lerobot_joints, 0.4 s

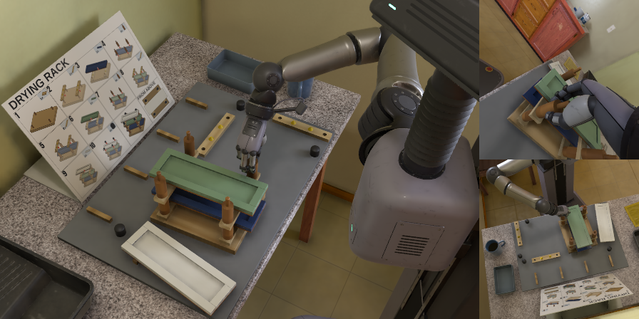R joints 106 101 62 129 -69 -57 -55, 327 -222 152, 1 2 -100, 28 96 2, 18, tips 13 22 104, 20 52 105, 5 53 105, -8 36 47. Torso joints 778. Base. Camera 256 550 1055, 9 -65 -75, -99 -14 1
{"j1.pos": 105.7, "j2.pos": 101.0, "j3.pos": 62.3, "j4.pos": 129.0, "j5.pos": -69.1, "j6.pos": -57.1, "j7.pos": -55.5, "grip.pos": 22, "thumb_x.pos": 12.6, "thumb_y.pos": 22.4, "thumb_z.pos": 104.1, "index_x.pos": 19.8, "index_y.pos": 52.1, "index_z.pos": 105.3, "middle_x.pos": 5.0, "middle_y.pos": 52.9, "middle_z.pos": 104.6, "ring_x.pos": -8.3, "ring_y.pos": 35.7, "ring_z.pos": 47.3, "t1.pos": 777.8, "forward.pos": 0.0, "left.pos": 0.0, "turn_left.pos": 0.0}

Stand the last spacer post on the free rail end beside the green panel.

{"j1.pos": 105.6, "j2.pos": 101.0, "j3.pos": 62.1, "j4.pos": 128.8, "j5.pos": -69.1, "j6.pos": -57.0, "j7.pos": -55.8, "grip.pos": 24, "thumb_x.pos": 12.5, "thumb_y.pos": 20.2, "thumb_z.pos": 104.3, "index_x.pos": 19.6, "index_y.pos": 53.8, "index_z.pos": 105.3, "middle_x.pos": 5.1, "middle_y.pos": 54.3, "middle_z.pos": 104.5, "ring_x.pos": -8.2, "ring_y.pos": 35.3, "ring_z.pos": 47.2, "t1.pos": 777.4, "forward.pos": 0.0, "left.pos": 0.0, "turn_left.pos": 0.0}
